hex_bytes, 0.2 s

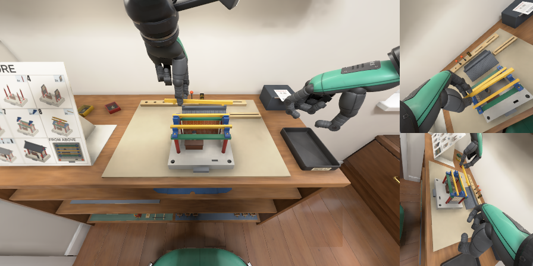R 236 203 221, -1 100 0, -77 0 64, 17, tips 17 25 107, 17 70 108, 6 44 74, -10 40 66, -21 39 59. L -48 182 288, -1 98 -20, -1 -20 -98, 4, tips 15 -37 124, 24 -56 126, 6 -56 125, -10 -42 56, -22 -42 51. Base. Head 0 33. Camera 390, 0 73 68, 100 0 0

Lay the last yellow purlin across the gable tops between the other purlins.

800800800800800800D2C8008008008008008008008008008008008008008008008377A791A7FE7FF7F1FFF800800800800800800800800800800800800800800800800800800800800
